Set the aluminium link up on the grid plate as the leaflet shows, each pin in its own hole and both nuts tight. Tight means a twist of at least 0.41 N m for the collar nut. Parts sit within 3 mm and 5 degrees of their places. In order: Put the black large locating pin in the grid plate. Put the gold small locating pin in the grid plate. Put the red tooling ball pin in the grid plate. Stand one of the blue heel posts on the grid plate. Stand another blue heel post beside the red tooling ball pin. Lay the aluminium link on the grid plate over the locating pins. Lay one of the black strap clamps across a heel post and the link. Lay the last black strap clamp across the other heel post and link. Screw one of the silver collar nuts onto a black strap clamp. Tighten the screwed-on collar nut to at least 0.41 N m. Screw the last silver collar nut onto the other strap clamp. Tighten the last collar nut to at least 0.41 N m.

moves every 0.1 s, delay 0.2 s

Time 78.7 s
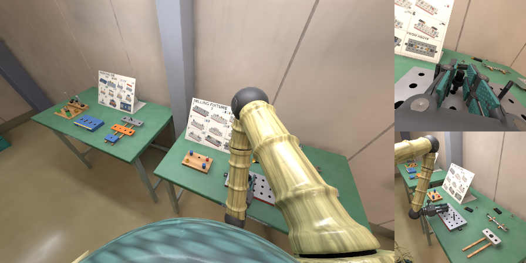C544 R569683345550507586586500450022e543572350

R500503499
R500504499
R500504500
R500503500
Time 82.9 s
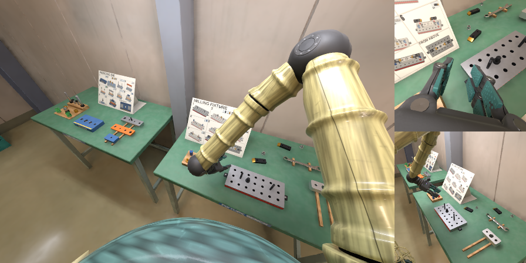C544 R531668361558569544527535410039e574534342

R457501518495517521500e520520503
R457502519494516521500e520524504
R457502519493514522500e519528504
R458502518492514522500e520529503
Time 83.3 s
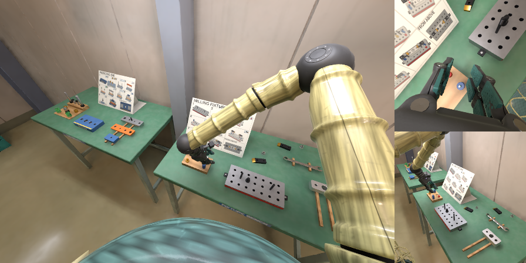C544 R511668369542587524492530405039e581542343

R458501517492513522500e518532503
R459502517492511522500e517534503
R468504514492509520500e516533502
R477508510493507516500e514531501
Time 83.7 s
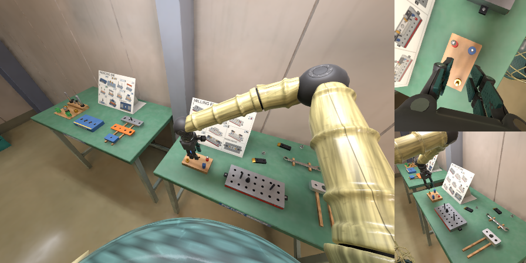C544 R493668377515599507466512407039e588555345

R485515506496504509500e505525502
R490522503499501504500e497519503
R495523501e495516503
R498520499e497513502
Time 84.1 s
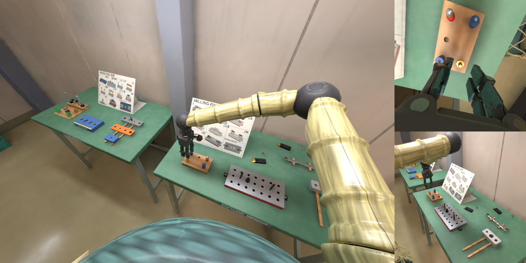C544 R485675381500600499459499409039e590566346

R501511499
hold
hold
hold
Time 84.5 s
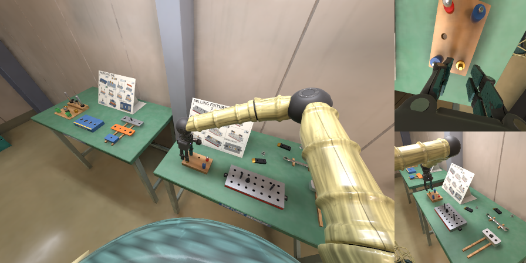C544 R485679380500600499459499409039e589570346

hold
R500500500
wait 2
R499507500
R500514500
